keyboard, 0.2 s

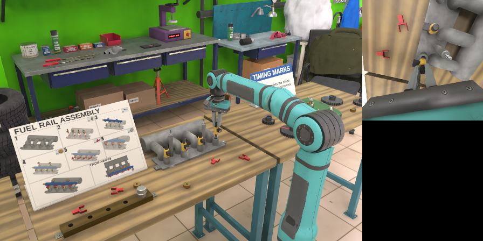R 159 690 1364, 0 100 -1, -89 1 46, 13. Base. Camera 816, -1 44 90, 100 2 0

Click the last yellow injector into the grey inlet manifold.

> a1 s1 x13
